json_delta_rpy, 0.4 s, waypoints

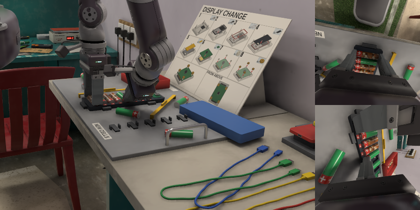R 424 -9 38, -5 73 -69, -4 69 73, 0. L 332 24 38, -1 0 -100, -7 100 0, 64. Base. Camera 115 -939 363, 37 87 -33, 92 -38 4

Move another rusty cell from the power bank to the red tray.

{"right": {"position": {"x": -1.9, "y": 5.3, "z": -7.8}, "rotation": {"roll": -0.5, "pitch": 0.3, "yaw": 0.0}}, "left": {"position": {"x": 0.9, "y": 0.1, "z": 13.6}, "rotation": {"roll": -0.2, "pitch": 0.0, "yaw": 0.0}, "grip": 0.55}}
